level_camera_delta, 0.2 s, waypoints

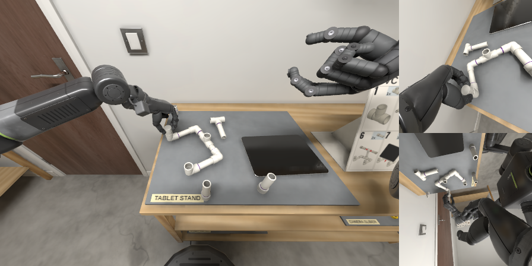R 181 69 253, -80 -2 60, -35 83 -43, 40, tips 15 20 124, 24 74 125, 7 75 125, -10 40 66, -21 40 59. L -116 334 358, 2 100 -1, -73 1 -68, 19, tips 16 -29 124, 24 -62 125, 5 -63 124, -10 -43 56, -22 -42 51. Base. Head 0 35. Camera 410, 0 71 71, 100 0 0

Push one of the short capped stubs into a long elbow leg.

R500500500500500500501t500499500i500500500m500500500r500500500l500500500 L500501500500500500501t500501500i501499500m500499500r500500500l501501501 B500500500 E499501
